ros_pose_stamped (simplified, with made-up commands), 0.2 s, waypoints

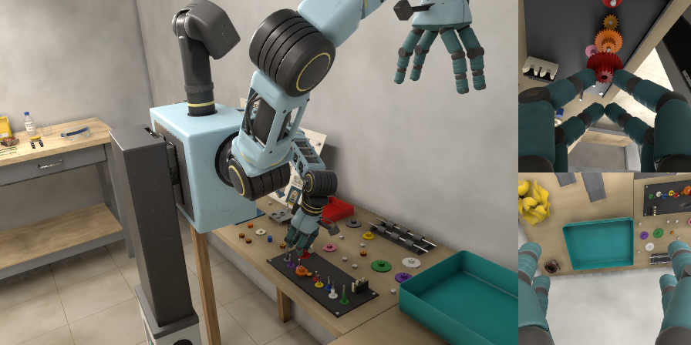R 328 -412 589, 0 0 -100, 0 100 0, 112, tips 19 -66 131, 19 66 131, -19 66 131, -19 -66 131. L 276 -14 89, -16 31 -94, -89 -46 0, 13, tips 18 14 131, 19 -15 131, -19 -8 129, -19 8 129. Base. Camera -250 -930 727, 39 85 -36, 89 -45 -8
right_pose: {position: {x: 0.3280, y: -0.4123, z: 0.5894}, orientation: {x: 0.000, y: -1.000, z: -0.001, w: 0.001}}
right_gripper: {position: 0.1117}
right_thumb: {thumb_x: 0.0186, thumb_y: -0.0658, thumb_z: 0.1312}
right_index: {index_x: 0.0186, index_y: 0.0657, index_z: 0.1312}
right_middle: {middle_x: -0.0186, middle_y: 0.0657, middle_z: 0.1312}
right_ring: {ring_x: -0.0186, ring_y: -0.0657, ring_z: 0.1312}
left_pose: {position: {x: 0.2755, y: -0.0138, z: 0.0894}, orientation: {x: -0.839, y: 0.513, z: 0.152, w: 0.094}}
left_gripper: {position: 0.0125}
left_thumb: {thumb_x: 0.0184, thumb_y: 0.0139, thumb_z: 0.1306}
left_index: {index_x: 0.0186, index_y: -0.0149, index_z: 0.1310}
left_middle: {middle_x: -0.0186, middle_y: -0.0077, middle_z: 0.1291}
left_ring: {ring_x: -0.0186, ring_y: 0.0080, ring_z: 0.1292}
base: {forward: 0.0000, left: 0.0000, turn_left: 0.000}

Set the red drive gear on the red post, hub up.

right_pose: {position: {x: 0.3277, y: -0.4120, z: 0.5895}, orientation: {x: 0.000, y: -1.000, z: 0.000, w: 0.000}}
left_pose: {position: {x: 0.2832, y: -0.0415, z: 0.0732}, orientation: {x: -0.833, y: 0.526, z: 0.146, w: 0.093}}
left_gripper: {position: 0.0000}
left_thumb: {thumb_x: 0.0183, thumb_y: 0.0096, thumb_z: 0.1291}
left_index: {index_x: 0.0186, index_y: -0.0077, index_z: 0.1283}
left_middle: {middle_x: -0.0186, middle_y: -0.0080, middle_z: 0.1282}
left_ring: {ring_x: -0.0186, ring_y: 0.0084, ring_z: 0.1282}
